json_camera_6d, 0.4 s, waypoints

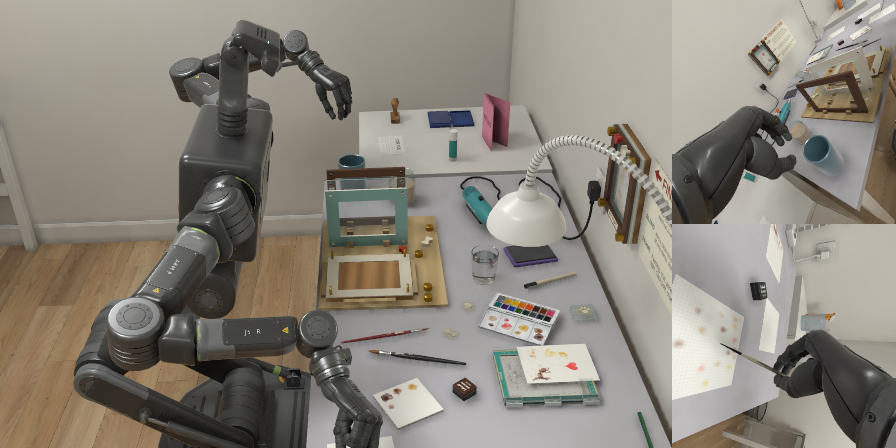R 23 395 1326, -22 96 -16, 90 13 -43, 3, tips 15 36 125, 24 53 125, 6 55 125, -10 40 65, -21 39 58. L 4 -298 2185, 27 91 33, -68 -6 73, 22, tips 15 -28 124, 24 -65 125, 6 -65 125, -10 -41 66, -21 -39 60. Base. Camera 1117, -5 -85 -53
{"right": {"position": [0.023, 0.395, 1.326], "rotation": [0.389, 0.237, 0.890, 0.896, 0.129, -0.425], "gripper": 0.003, "thumb": [0.015, 0.036, 0.125], "index": [0.024, 0.053, 0.125], "middle": [0.006, 0.055, 0.125], "ring": [-0.010, 0.040, 0.065], "little": [-0.021, 0.039, 0.058]}, "left": {"position": [0.004, -0.298, 2.185], "rotation": [-0.684, 0.418, -0.598, -0.679, -0.064, 0.732], "gripper": 0.022, "thumb": [0.015, -0.028, 0.124], "index": [0.024, -0.065, 0.125], "middle": [0.006, -0.065, 0.125], "ring": [-0.010, -0.041, 0.066], "little": [-0.021, -0.039, 0.060]}, "base": [0.000, 0.000, 0.000]}

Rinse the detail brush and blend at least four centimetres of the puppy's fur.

{"right": {"position": [0.041, 0.303, 1.284], "rotation": [0.381, 0.232, 0.895, 0.903, 0.115, -0.415], "gripper": 0.000, "thumb": [0.015, 0.038, 0.124], "index": [0.024, 0.051, 0.125], "middle": [0.006, 0.055, 0.125], "ring": [-0.010, 0.040, 0.064], "little": [-0.021, 0.039, 0.059]}, "left": {"position": [0.004, -0.298, 2.186], "rotation": [-0.684, 0.418, -0.598, -0.679, -0.063, 0.732], "gripper": 0.022, "thumb": [0.015, -0.028, 0.124], "index": [0.023, -0.065, 0.125], "middle": [0.006, -0.065, 0.125], "ring": [-0.010, -0.041, 0.066], "little": [-0.021, -0.039, 0.060]}, "base": [0.000, 0.000, 0.000]}
